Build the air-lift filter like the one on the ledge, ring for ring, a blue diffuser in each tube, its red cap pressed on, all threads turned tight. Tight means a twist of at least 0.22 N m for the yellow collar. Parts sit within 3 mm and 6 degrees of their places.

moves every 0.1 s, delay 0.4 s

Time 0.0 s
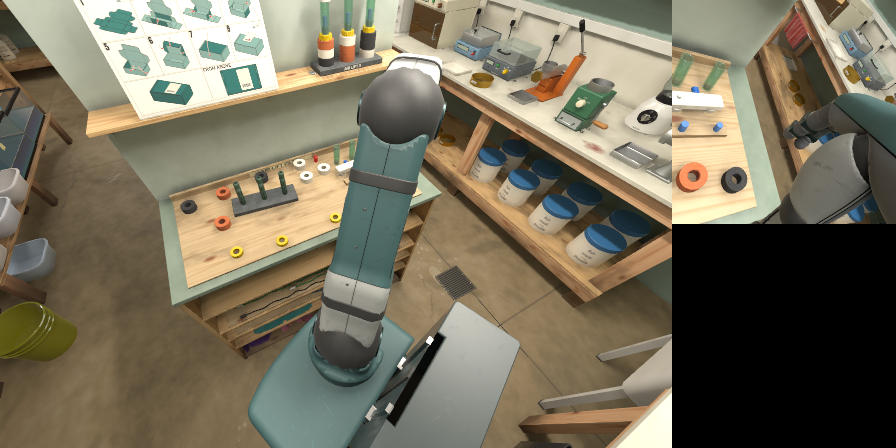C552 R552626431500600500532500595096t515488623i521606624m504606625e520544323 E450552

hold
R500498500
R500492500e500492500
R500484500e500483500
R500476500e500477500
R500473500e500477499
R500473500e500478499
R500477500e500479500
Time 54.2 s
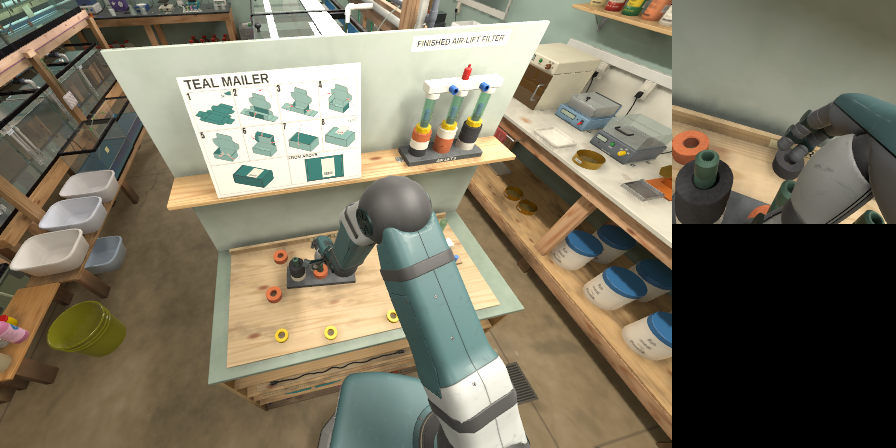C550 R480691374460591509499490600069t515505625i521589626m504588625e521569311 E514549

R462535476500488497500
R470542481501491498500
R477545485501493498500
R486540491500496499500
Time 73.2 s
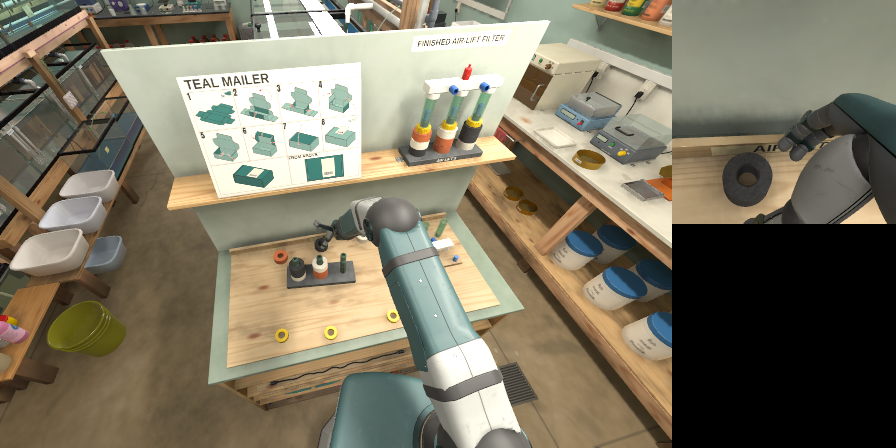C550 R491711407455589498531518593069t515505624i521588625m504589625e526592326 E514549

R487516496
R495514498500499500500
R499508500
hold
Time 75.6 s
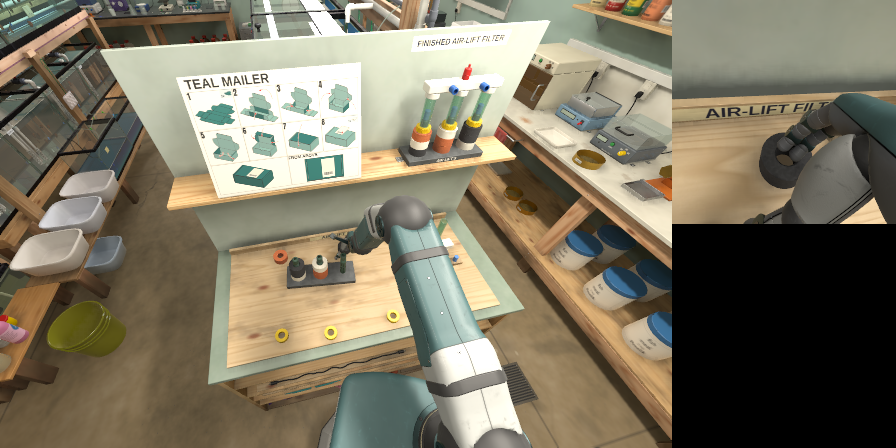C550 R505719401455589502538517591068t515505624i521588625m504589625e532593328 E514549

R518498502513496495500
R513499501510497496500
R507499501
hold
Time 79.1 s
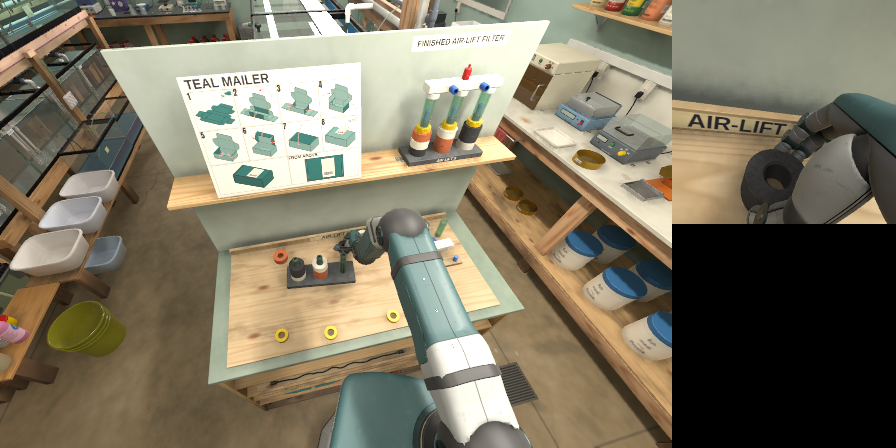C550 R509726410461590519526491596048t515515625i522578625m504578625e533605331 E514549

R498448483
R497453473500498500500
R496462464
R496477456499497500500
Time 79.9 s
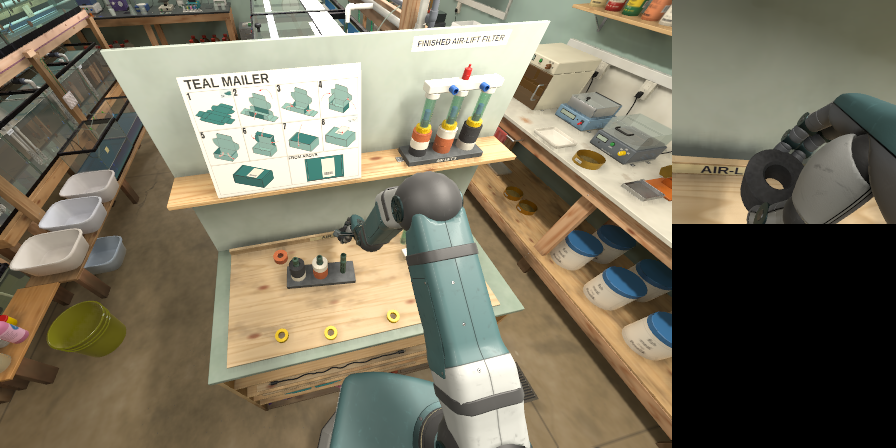C550 R508690396461590519524490597048t515515625i522578625m504578625e535568316 E514549

hold
R499501499
hold
hold
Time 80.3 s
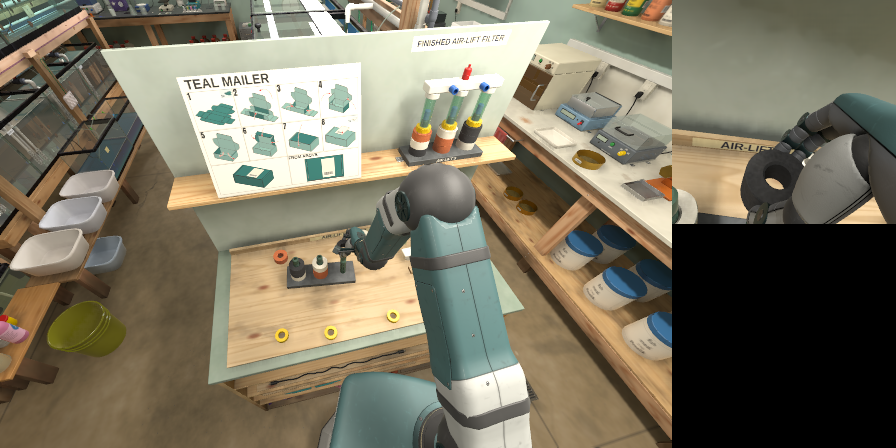C550 R507690382460590518521490597048t515515625i522578625m504578625e534565313 E514549

R500499499
R500500498
R500504498
R500510499
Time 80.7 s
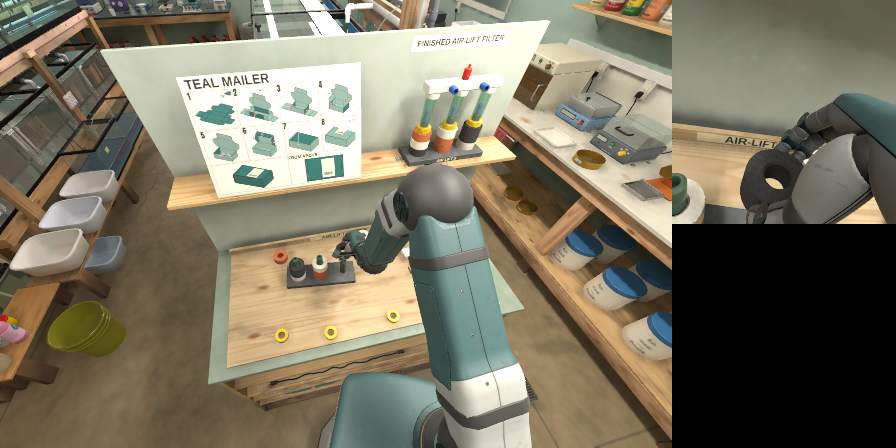C550 R507691380460590517521491597048t516515625i522578625m504578625e533565313 E514549

R500517500
R500524500
R500533500
R500541500
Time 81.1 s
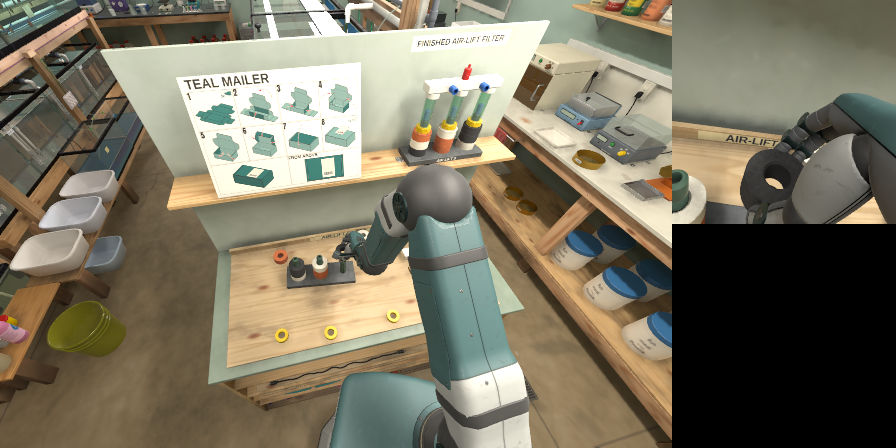C550 R507692380460590517521491597048t516515625i522578625m504578625e533565313 E514549

R500545500500500500500
R501542499
R501533499
R501523499
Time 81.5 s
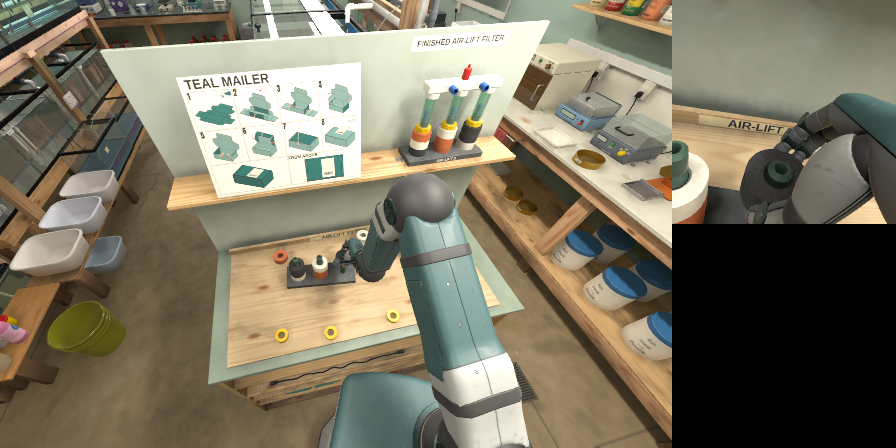C550 R507703380460590517521491597048t516515625i522578625m504578625e532573318 E514549

R500512499t503534491i498477495
hold
hold
Rt502526494i499482496m501491498
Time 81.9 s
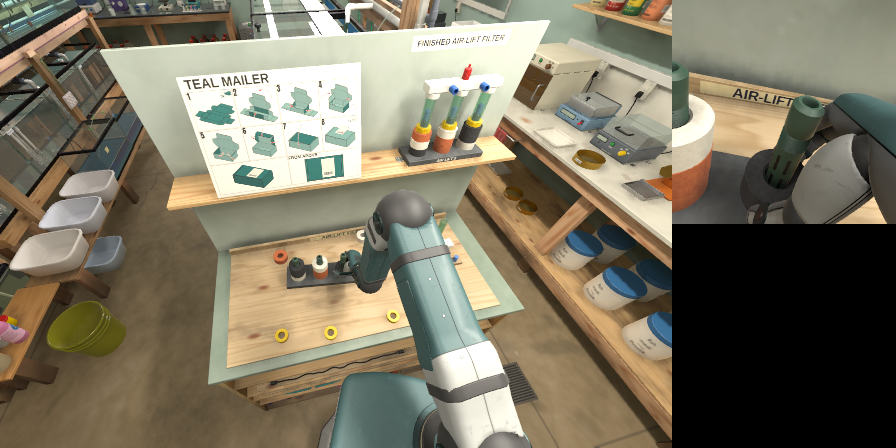C550 R507719380460590517521491597048t516515625i522578625m504578625e530588325 E514549

Rt500509499i500494499m501497499
Rt500499500i501501500m500501500
Rt500497500i500503500m500503500
Rt500495500i500504500m500504500
Rt500487499i500511500m500512500
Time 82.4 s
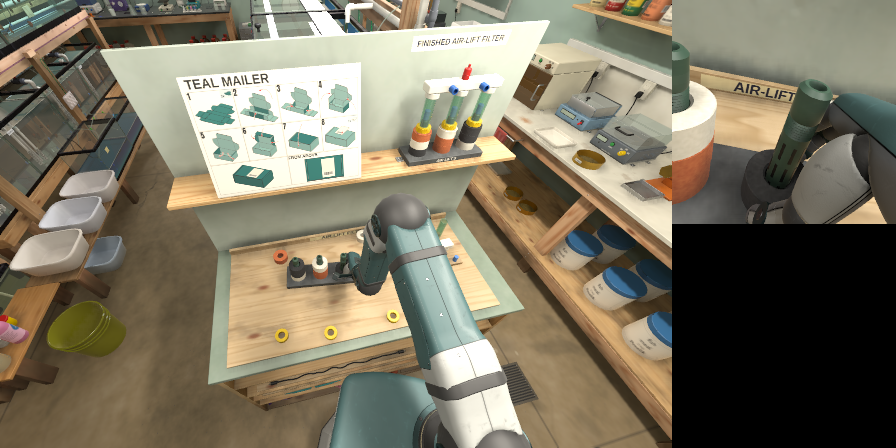C550 R507721380460590517521491597048t516515625i520578625m504578625e529591326 E514549

Rt499490500i500511500
Rt499495500i500504500m500505500
hold
Rt500502500
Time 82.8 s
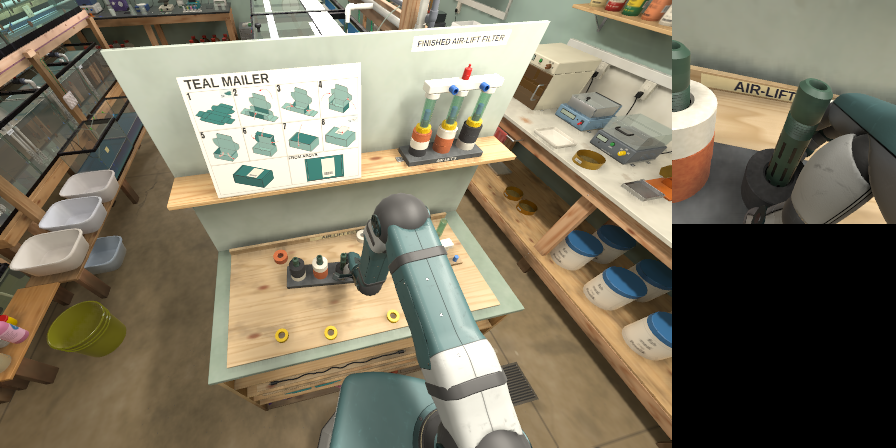C550 R507721380460590517521491597056t516511625i521583625m504582625e529591327 E514549

R501498500
R501488499
R504479499500501500500
R518479505498504500500
R532485515497508500500
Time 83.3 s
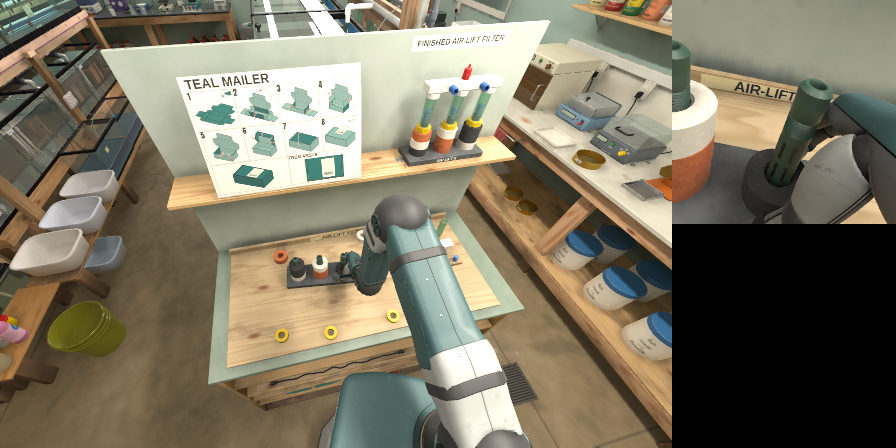C550 R507721380460590517521491597069t515505624i521589625m504589625e530591326 E514549

R536490529497510501500
R533493539497509501500
R529496544497508501500
R528497546498507501500
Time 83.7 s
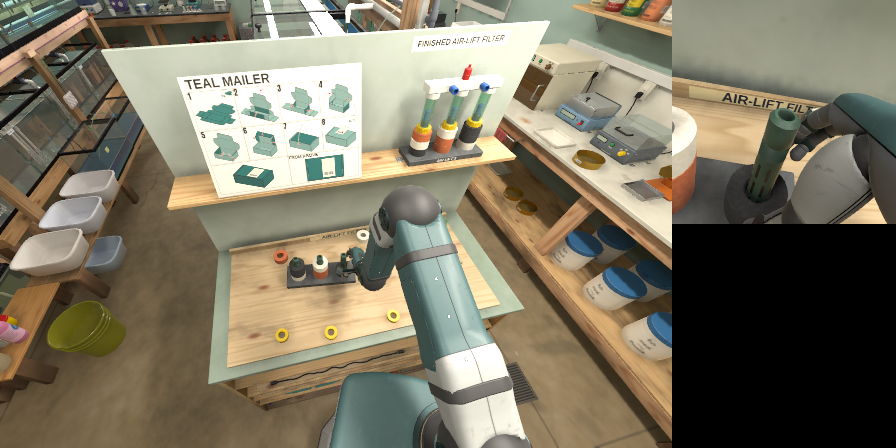C550 R512714381461590517525492597069t515505624i521589625m504589625e532585325 E514549

R526499546498507501500
R523501543498506501500
R518503534499504500500
R513505524499503500500
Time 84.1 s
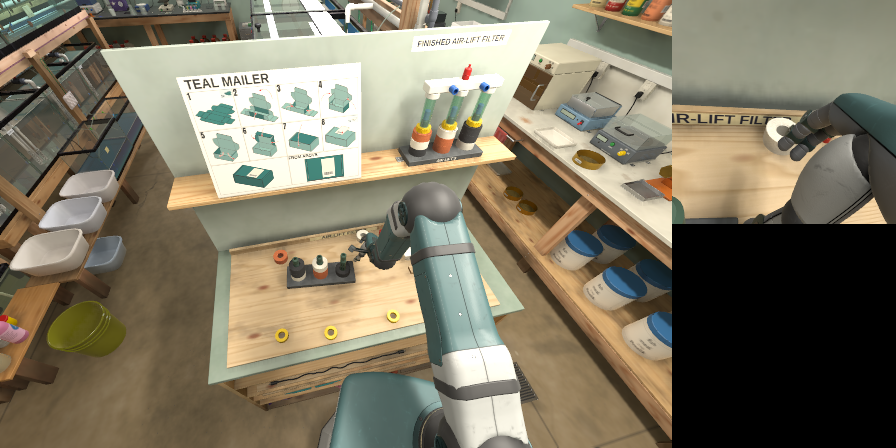C550 R524711397462591518537497593069t515505624i521589625m504589625e540584326 E514549

R508504513
hold
hold
hold
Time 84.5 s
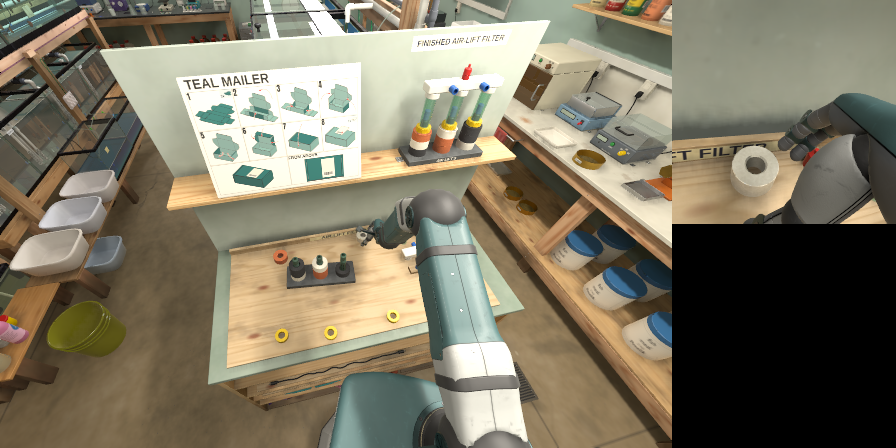C550 R532712413462591518543500590069t515505624i521589625m504589625e545590329 E514549

R489506500501498500500
R478512500501496500500
R474517500500496500500
R479518500500496500500
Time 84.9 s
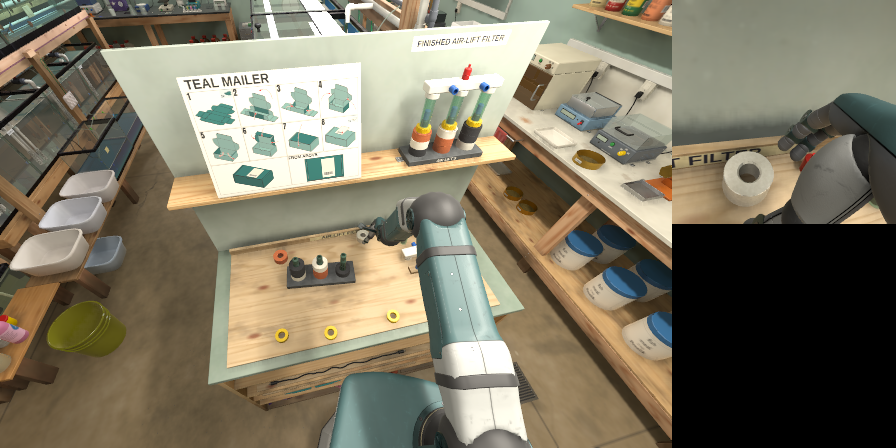C550 R534713416462591518544500590069t515505624i521589625m504589625e546593330 E514549

R488516500
R496513500
R499508500
R500503499
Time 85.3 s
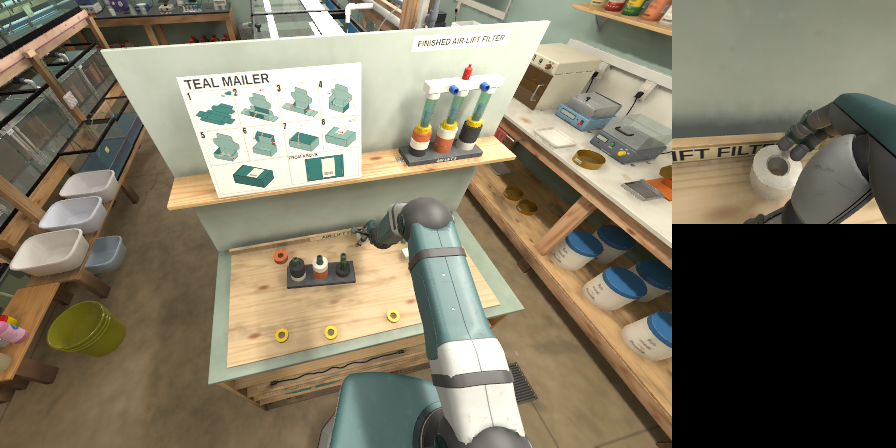C550 R526718416461591517540500592069t515505624i521589625m504589625e543597331 E514549

R500501496
R501500493
R501500490i500499500
R501500488
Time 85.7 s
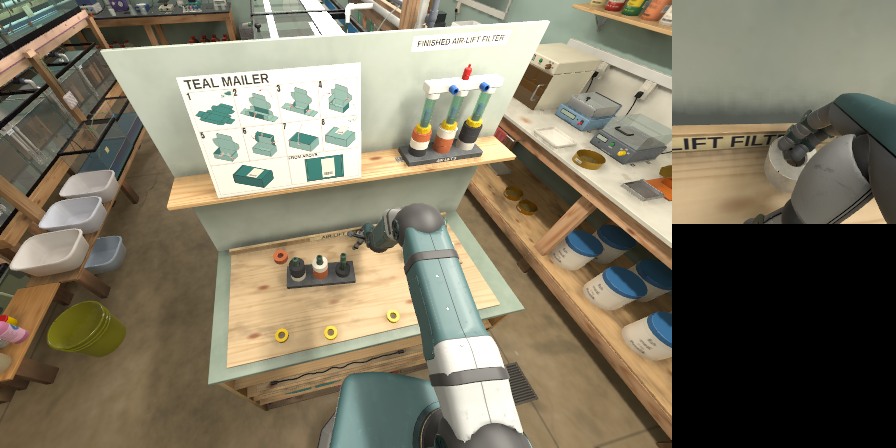C550 R523722416461591517539500592069t515505624i521589625m504589625e541602332 E514549

R501500485
R502500484m501499500
R502500485
R501499488
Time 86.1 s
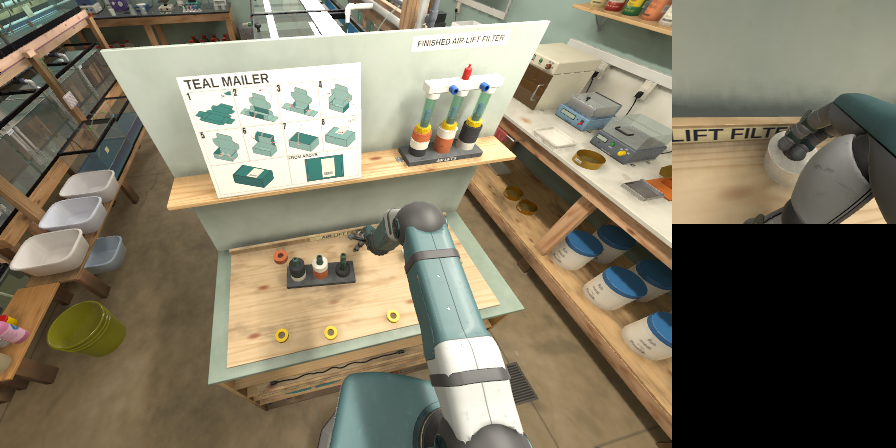C550 R524722412461591517539500592069t515505624i521588625m504589625e541601331 E514549

R500494494
R501489500500500500500
R510485505502501499500
R520484506504501498500
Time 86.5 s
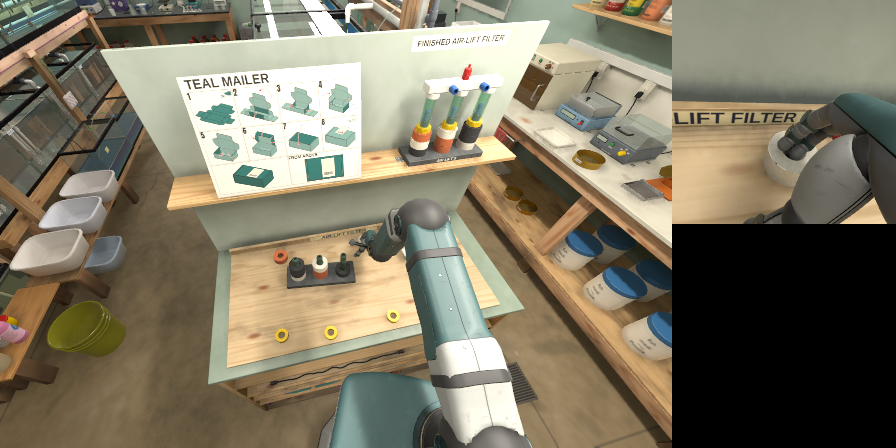C550 R525722406461591517539499592069t515505624i521588625m505589625e541598331 E514549

R525487506505502498500
R524490506505502498500
R515496504503501498500
hold
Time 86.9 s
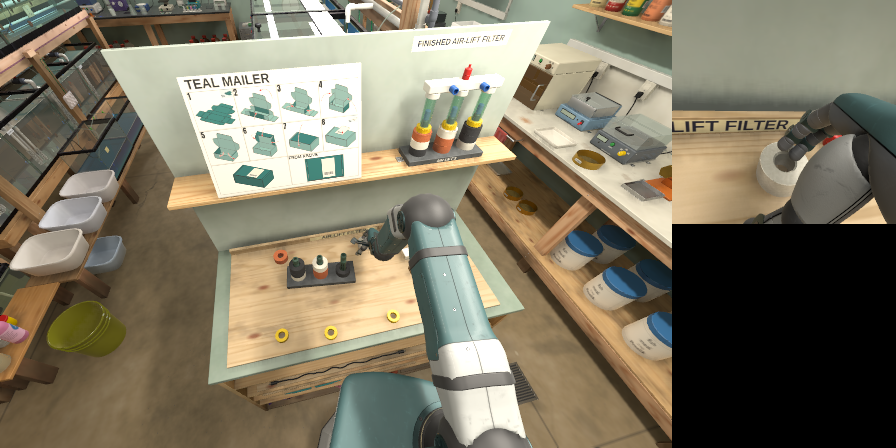C550 R527718407462591519539497592068t515505624i521588625m505588625e542594330 E514549

R501500500
hold
R500501501
R496507506
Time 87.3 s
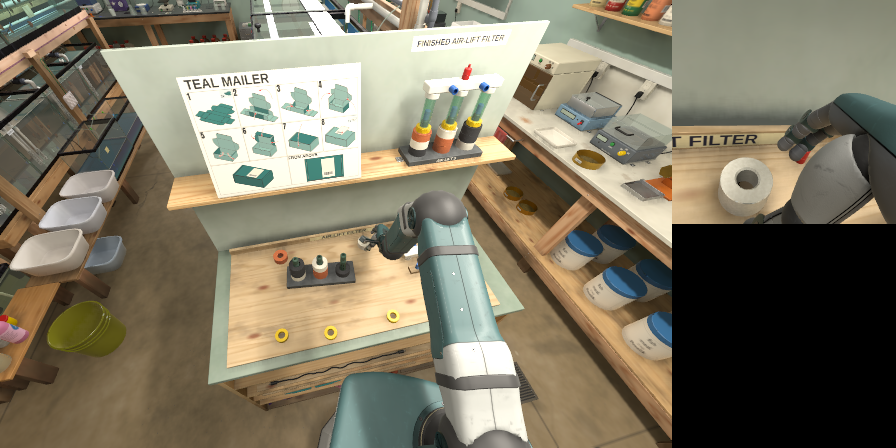C550 R535714409465590525541491591068t515505624i521588625m505588625e546592330 E514549

R491514512500499500500
R489520515500498500500
R489522515
R493520510
R497516504
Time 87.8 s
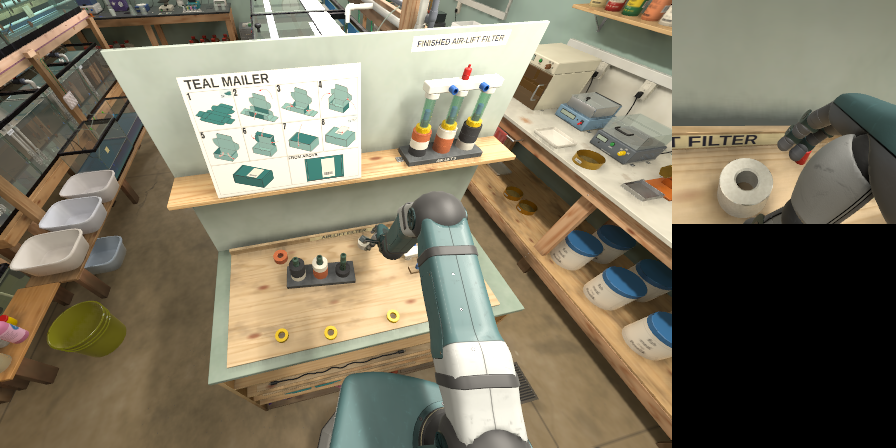C550 R534715410465590524541491591068t515505624i521588625m505588625e546593330 E514549

R500509500501500500500
hold
hold
hold
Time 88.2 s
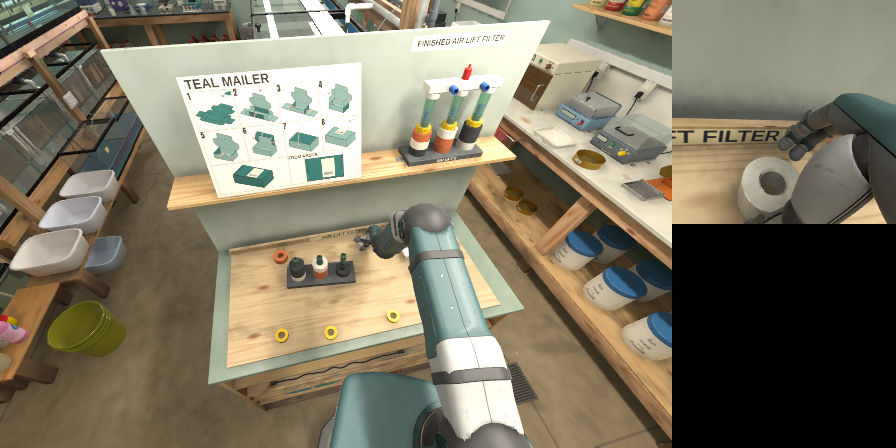C550 R530725415464590523539492592068t515505624i521588625m505588625e544605332 E514549

Rt500512500i500488500m499488500
hold
Rt500511500i500488500m500488500
Rt500499500i500501500m500495500
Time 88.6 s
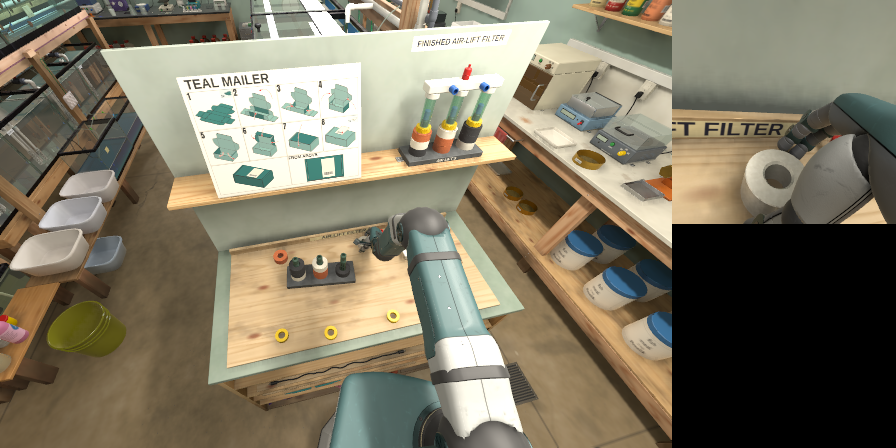C550 R530726415464590524539491592068t515505624i521588625m505588625e544606333 E514549

Rt500506499i500496499m500499499
Rt501520497i500488498m500495499
Rt502534492i499479495m500491497
Rt503535491i499478495m501489497
Rt503536490i499475494m501486496
